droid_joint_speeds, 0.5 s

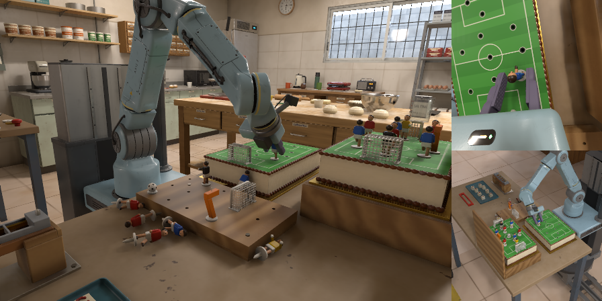R joints 10 22 12 111 29 66 43, 509 122 95, 1 67 -74, 100 -1 0, 33. Torso joints 435. Base. Camera 863 -502 286, -62 74 -27, 76 65 1

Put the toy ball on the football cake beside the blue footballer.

[0.05, -0.08, -0.02, -0.07, -0.12, 0.18, 0.02, 0.54, 0.000, 0.000, 0.000, 0.000]
